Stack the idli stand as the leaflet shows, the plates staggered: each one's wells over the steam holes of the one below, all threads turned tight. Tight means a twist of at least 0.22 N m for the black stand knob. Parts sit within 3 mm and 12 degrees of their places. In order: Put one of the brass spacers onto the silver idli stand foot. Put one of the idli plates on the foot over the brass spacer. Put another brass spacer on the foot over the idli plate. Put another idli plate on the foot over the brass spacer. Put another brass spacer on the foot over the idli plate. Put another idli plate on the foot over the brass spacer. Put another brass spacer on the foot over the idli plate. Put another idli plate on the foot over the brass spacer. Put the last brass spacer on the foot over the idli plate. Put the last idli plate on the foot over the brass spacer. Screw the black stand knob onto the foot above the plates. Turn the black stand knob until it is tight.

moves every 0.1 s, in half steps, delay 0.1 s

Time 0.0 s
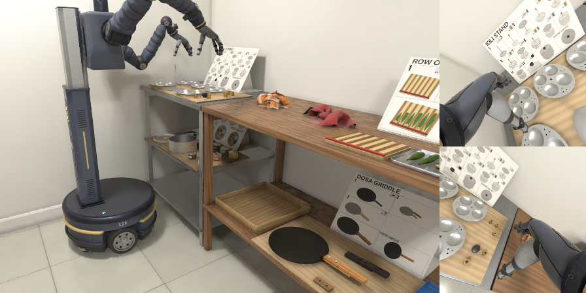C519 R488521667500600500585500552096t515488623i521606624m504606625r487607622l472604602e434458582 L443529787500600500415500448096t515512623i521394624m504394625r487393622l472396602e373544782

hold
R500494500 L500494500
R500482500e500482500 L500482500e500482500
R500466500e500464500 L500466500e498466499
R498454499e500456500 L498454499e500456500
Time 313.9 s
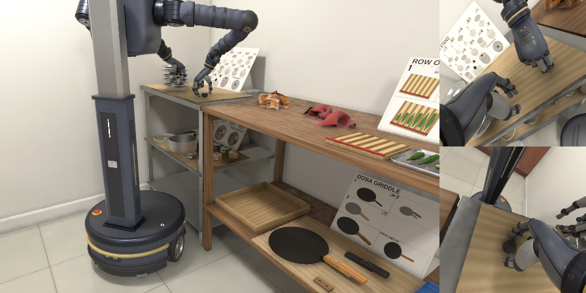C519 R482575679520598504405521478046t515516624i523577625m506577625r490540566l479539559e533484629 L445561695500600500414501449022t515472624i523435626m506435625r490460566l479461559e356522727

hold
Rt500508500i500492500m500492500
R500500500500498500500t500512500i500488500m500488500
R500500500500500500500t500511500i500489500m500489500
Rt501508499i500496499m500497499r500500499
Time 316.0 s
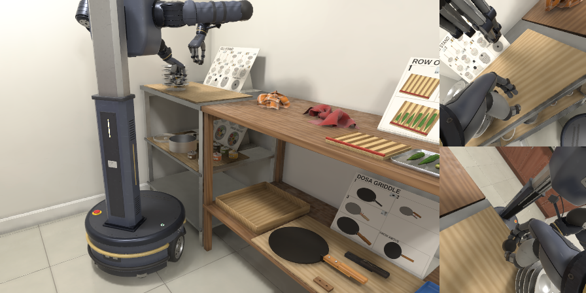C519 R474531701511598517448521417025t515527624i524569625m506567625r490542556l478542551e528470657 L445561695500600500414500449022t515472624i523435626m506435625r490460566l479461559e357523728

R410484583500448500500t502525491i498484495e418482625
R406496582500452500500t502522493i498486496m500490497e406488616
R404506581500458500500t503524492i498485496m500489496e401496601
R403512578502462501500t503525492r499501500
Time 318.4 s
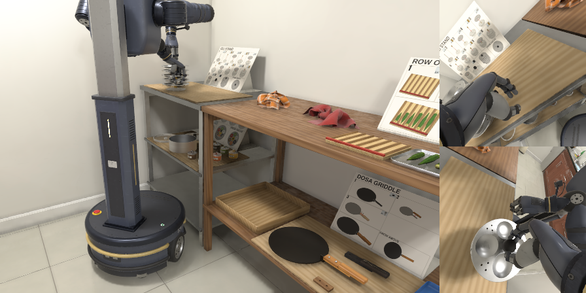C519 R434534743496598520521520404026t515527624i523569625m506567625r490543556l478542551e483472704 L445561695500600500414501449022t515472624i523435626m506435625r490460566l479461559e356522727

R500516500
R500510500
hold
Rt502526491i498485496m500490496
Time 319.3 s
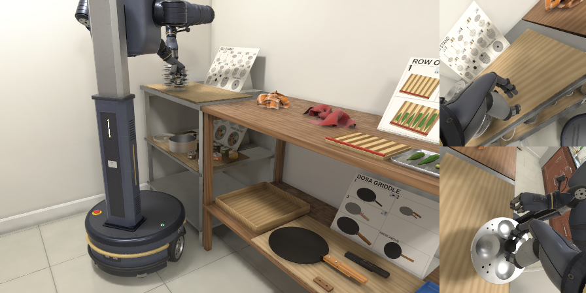C519 R434537743497598521514521403025t515527624i524568625m506566624r490543556l478542551e483473703 L445561695500600500414501449022t515472624i523435626m506435625r490460566l479461559e356522727

R495504502502596501500t504527490i498485495m500490496e534504483
R497502503502604501500t504525492i498486496m500491497
R499502504500606500500t503523492i498487496
R498504506500606500500t503523493m500492498e547498473
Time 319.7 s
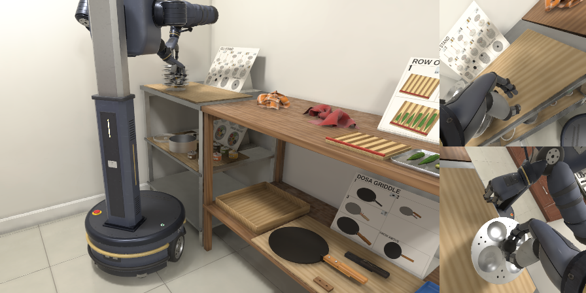C519 R434537743511598519451522416025t514526624i524568625m506566624r490543556l478542551e490474700 L445561695500600500414500449022t515472624i523435626m506435625r490460566l479461559e356522728

R500502506502606501500t503522493i498488497
R502502505502606501500e550482464
R502504505502604501500
R502504505502602501500t504523493m500491497e536464467
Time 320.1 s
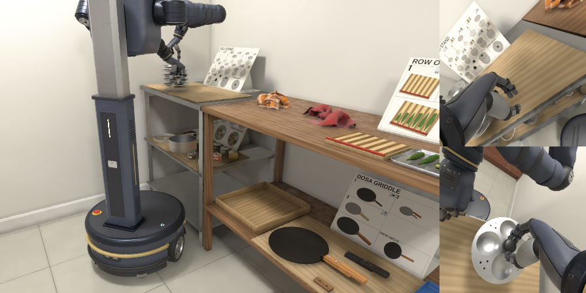C519 R434537744521598505405522477026t514526624i524568625m506567625r490543556l478542551e500472694 L445561695500600500414501449022t515472624i523435626m506435625r490460566l479461559e356522727

R503502503502602501500t504525492i498486496
R504502501502596501500e510440480
R504504501500588500500
R504504501500584500500e488442493
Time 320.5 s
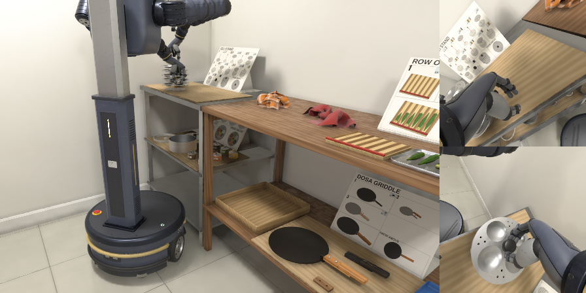C519 R435537744519598490415521549026t515526624i524568625m507566625r490543556l478542551e505462689 L445561695500600500414501449022t515472624i523435626m506435625r490460566l479461559e356522727

R504504500500582500500
R504504500500584500500e495496502
R505504498500592500500e503530508
R505504498500600500500
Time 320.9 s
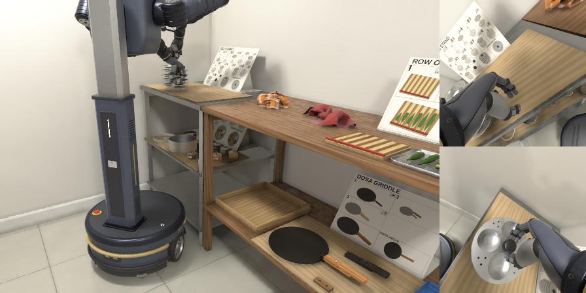C519 R435537744508598481461521590026t515526624i524568625m507566625r490543556l478542551e503455688 L445561695500600500414501449022t515472624i523435626m506435625r490460566l479461559e356522727

R503504497499604497500
R501502496499606497500
R501504496499606497500
R502504494498604499500e451500533
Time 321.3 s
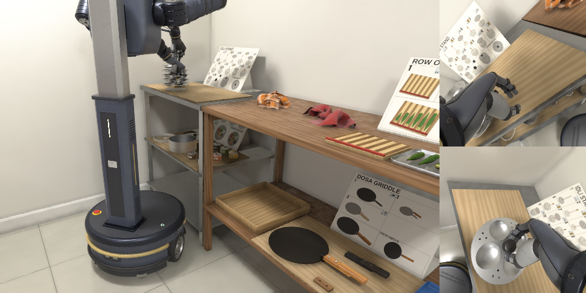C519 R435537743492598481535521591026t515526624i524568625m507566625r490543556l478542551e498457693 L445561695500600500414501449022t515472624i523435626m506435625r490460566l479461559e356522727

R500502494498604499500
R500504496498606499500
R498504495498606499500e456514526
R498502495498602499500
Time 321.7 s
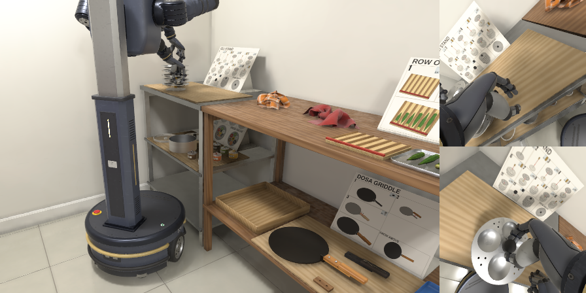C519 R435537743480598493590521538026t515526624i524568625m507566625r490543556l478542551e488458699 L445561695500600500414501449022t515472624i523435626m506435625r490460566l479461559e356522727

R498502495498586499500e470512516
R497504497497566501500e474502511
R499504497497538501500
R498502499
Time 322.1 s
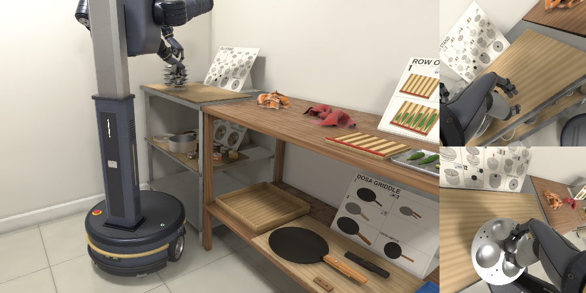C519 R435537742480598506595521476026t515526624i524568625m507566625r490543556l478542551e481459702 L445561695500600500414501449022t515472624i523435626m506435625r490460566l479461559e356522727

hold
hold
Rt503514496i499493498m499495498
R500504500500494500500t500501500i500499500m500499500
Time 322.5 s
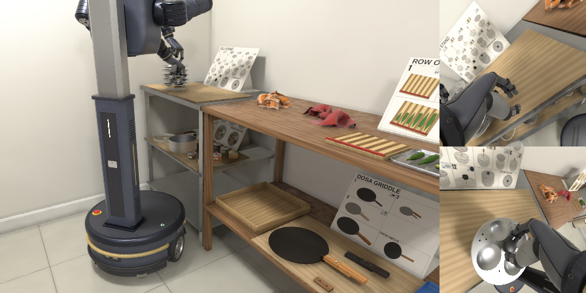C519 R435537742480598507593521471026t515526624i524568625m507566625r490543556l478542551e480459703 L445561695500600500414501449022t515472624i523435626m506435625r490460566l479461559e356522727

R501504503500474500500t500499500i500501500m500501500
R502504505497450501500t500498500i500503500m501503500
R500504506497424501500t500497500i500504500m500504500e517488489
R498502506500406500500t500497500i500504500m500504500
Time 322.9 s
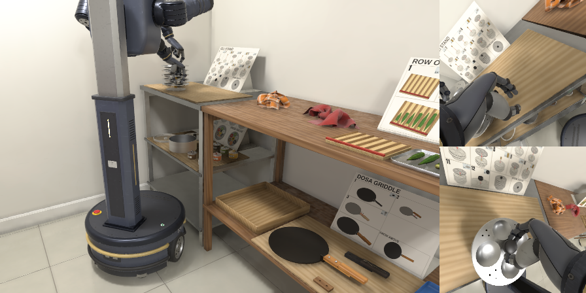C519 R435538743479598501598521496031t515523624i524570625m507569625r490543556l478542551e482459702 L445561695500600500414501449022t515472624i523435626m506435625r490460566l479461559e356522727

R499498504500398500500i500501500m500503500
R499498502500396500500r500499502l500499501e542486475
R497498501500396500500r500498505l500499504
R496500500500396500500r500499504l500499503e548496471
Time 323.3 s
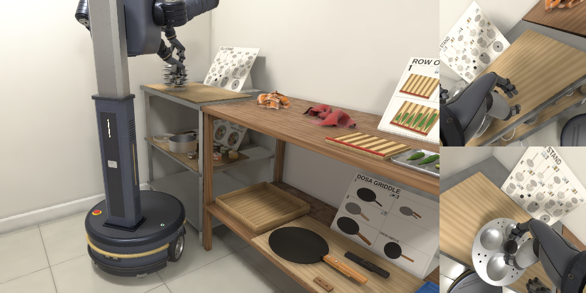C519 R435538743485598486572521566037t515521624i524573625m507572625r490543557l478541552e489456698 L445561695500600500414501449022t515472624i523435626m506435625r490460566l479461559e356522728

R496500500500396500500r501497504l501499505
R497500501500396500500i500501500r501498504l500500503e546504469
R496500500499398502500l500500503
R496498499499402502500r500500502l500500502
